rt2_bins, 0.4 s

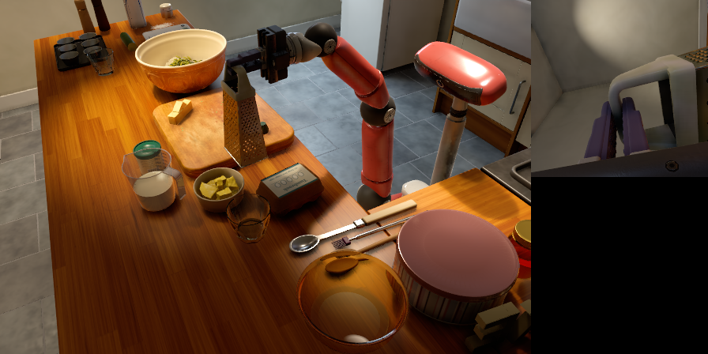R 533 59 1271, 100 8 0, 0 0 -100, 9. Camera 799 868 1675, -28 -71 -65, -91 41 -7

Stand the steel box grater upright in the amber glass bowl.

0 124 204 128 128 129 166 255
